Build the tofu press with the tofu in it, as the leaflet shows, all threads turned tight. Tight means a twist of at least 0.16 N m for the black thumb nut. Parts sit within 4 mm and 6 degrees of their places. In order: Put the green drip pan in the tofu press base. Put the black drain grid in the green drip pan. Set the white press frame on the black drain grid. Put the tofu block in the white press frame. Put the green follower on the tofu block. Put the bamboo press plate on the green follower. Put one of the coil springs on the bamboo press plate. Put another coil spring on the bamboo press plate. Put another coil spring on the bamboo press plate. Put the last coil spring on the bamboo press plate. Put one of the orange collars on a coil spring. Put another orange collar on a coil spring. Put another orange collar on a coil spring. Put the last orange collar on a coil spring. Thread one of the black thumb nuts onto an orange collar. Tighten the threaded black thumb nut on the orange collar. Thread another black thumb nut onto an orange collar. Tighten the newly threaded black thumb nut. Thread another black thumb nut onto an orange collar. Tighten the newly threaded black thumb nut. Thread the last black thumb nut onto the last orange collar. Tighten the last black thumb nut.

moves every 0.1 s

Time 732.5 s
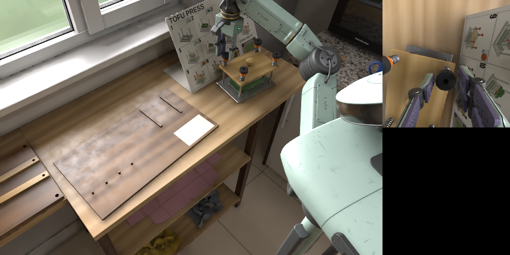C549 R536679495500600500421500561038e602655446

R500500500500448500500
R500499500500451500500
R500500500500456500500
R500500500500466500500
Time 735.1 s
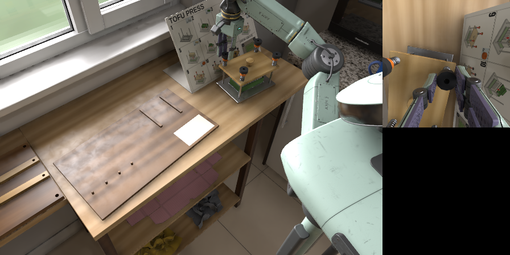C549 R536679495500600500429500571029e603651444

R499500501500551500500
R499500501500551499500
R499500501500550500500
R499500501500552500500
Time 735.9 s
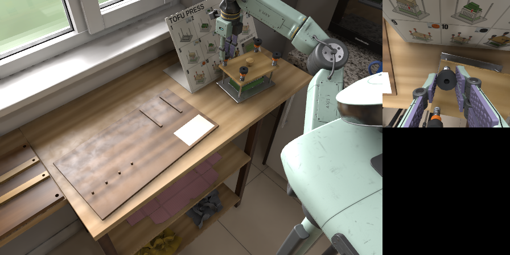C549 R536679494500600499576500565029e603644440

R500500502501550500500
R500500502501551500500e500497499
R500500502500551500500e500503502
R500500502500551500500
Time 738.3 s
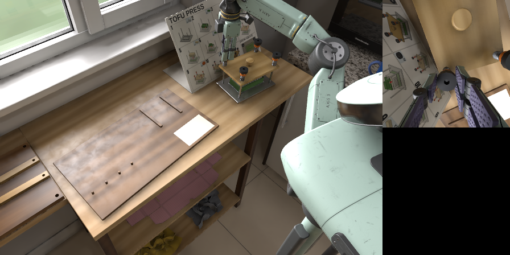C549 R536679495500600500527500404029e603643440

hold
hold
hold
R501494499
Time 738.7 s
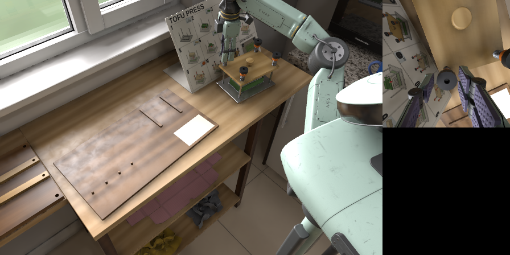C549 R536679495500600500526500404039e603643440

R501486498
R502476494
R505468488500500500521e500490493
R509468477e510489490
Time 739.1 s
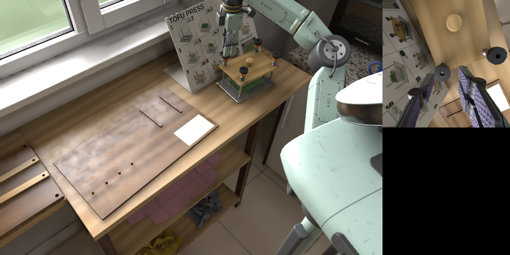C549 R537669492500600500526500403039e602639438

R513473467e520490488
R516480459e528493486
R517487454e533496484
R517494453e533497483
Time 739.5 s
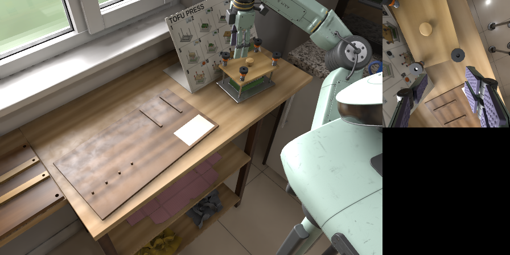C549 R544660475499600501526501403060e614635431

R518498452e534498482
R518499454e530499482
R516499458e525500483
R513500465e520504490
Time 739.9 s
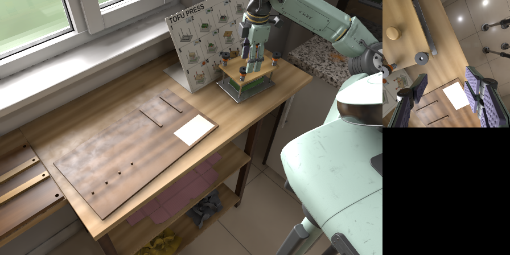C549 R551659455500600501526501403060e628635423

R509500474e513506496
R505500486
R502501495
hold
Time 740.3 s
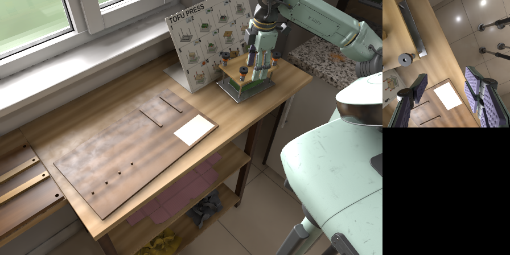C549 R554659448500600501526501403060e632636422

hold
hold
hold
hold
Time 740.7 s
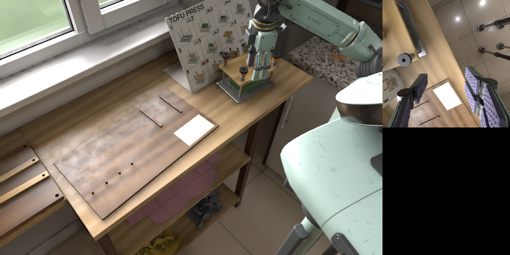C549 R554659448500600500526500403060e631636422

hold
hold
hold
hold
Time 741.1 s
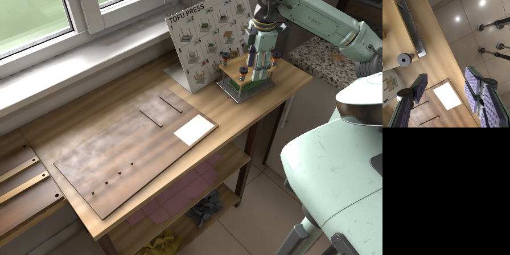C549 R554659448500600500526500403060e631636422

done
